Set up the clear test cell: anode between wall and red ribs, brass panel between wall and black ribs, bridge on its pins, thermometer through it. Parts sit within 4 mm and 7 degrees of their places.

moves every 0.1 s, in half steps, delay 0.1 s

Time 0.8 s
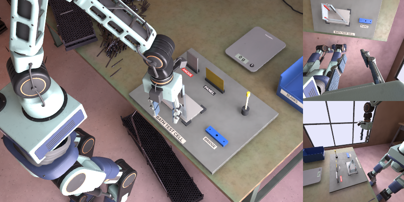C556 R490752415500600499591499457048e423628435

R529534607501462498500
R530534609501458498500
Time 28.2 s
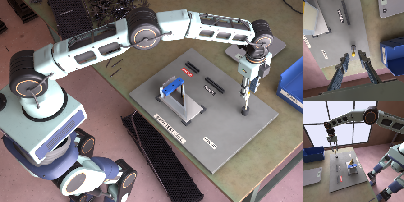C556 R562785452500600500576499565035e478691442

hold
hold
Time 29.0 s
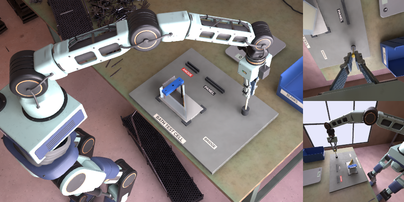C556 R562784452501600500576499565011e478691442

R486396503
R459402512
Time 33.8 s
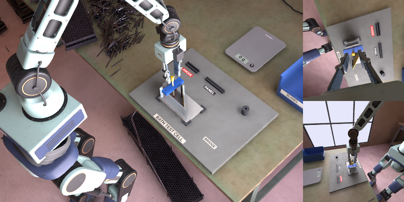C556 R495779473500600503576498565035e442643453

R500434500
R500452500
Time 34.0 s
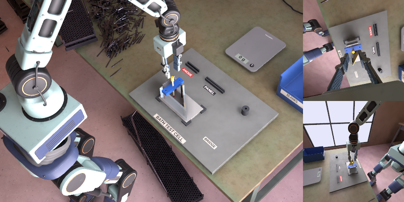C556 R494770473500600503576498565035e436638450

R501474498
hold
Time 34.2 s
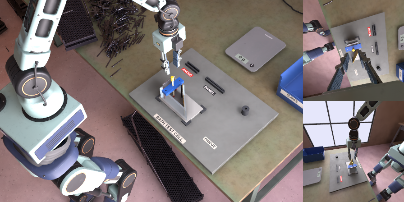C556 R494767473500600503576498565035e435637450

hold
hold
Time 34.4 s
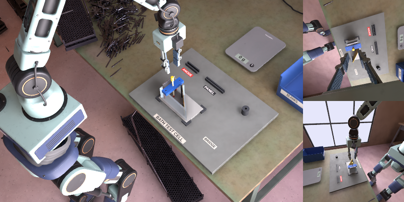C556 R495766473500600503576498565035e434636449

hold
hold
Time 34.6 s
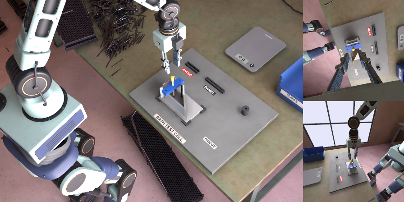C556 R495766473500600503576498565035e434636449

hold
hold
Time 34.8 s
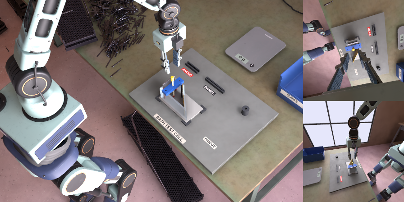C556 R495766473500600503576498565035e434636449

hold
hold
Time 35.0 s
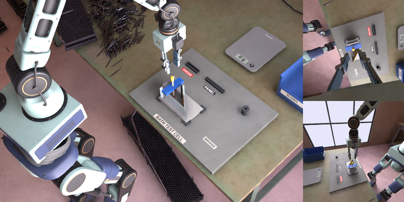C556 R495766473500600503576498565035e434636449

done
